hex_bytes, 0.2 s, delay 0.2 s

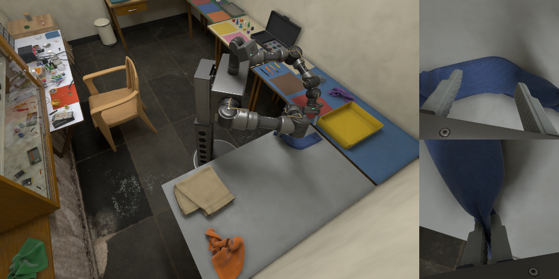R 530 1229 890, 3 100 5, -48 6 -88, 6. L 720 1120 909, -3 72 -69, -100 -1 4, 66. Base. Camera 2038, 1 83 56, 100 -1 0

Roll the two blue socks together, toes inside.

8287F973385E8017E6F5A7EA8887C377F90C880663800800800
